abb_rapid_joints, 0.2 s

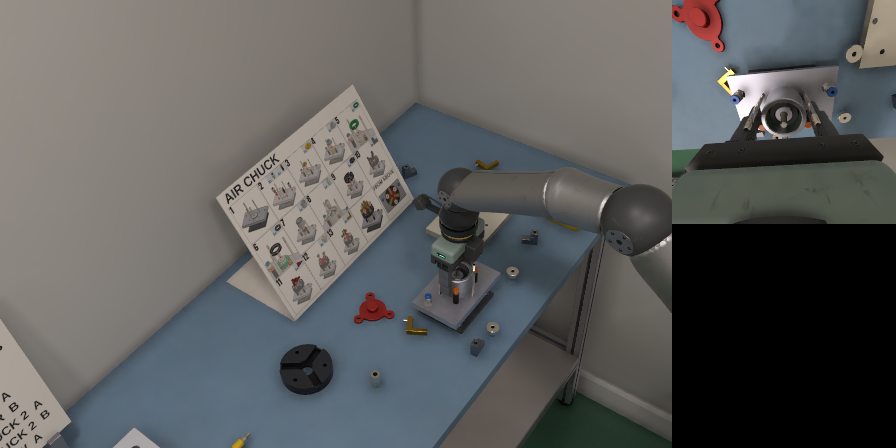R joints -21 41 -11 80 9 59 -12, 627 148 82, 0 1 -100, 34 -94 -1, 67. Torso joints 494. Base. Camera -197 790 1256, 64 -31 -70, -51 -85 -9
MoveAbsJ [-21.1,41.1,-11.3,80.2,9.1,59.3,-12.1], vmax, fine, tool0;
g_MoveTo 66.8;
Set_torso [494.2];
Set_base [0.0,0.0,0.0];

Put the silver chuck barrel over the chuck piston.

g_MoveTo 71.7;
Set_base [-0.1,0.2,0.0];
